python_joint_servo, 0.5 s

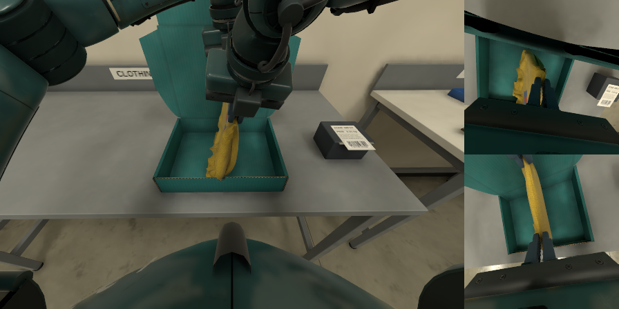R joints 141 22 -105 119 -76 67 95, 386 -7 210, 48 14 -87, 2 -99 -16, 6. L joints 113 5 -91 57 -74 95 -126, 550 -3 215, 12 -9 -99, 1 -100 9, 6. Torso joints 289. Base. Head 0 45. Camera 111 0 380, 71 0 -71, 0 -100 0
right.servo_j([2.452, 0.390, -1.837, 2.069, -1.318, 1.164, 1.661])
right.gripper.move(0.006)
left.servo_j([1.969, 0.093, -1.583, 0.991, -1.292, 1.659, -2.198])
left.gripper.move(0.006)
torso.move(0.289)
base.move(0.000, 0.000, 0.000)
head.move(-0.001, 0.787)

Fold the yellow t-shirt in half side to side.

right.servo_j([2.543, 0.430, -1.746, 1.947, -1.142, 1.298, 1.522])
right.gripper.move(0.005)
left.servo_j([2.076, -0.004, -1.533, 0.776, -1.239, 1.794, -2.280])
torso.move(0.290)
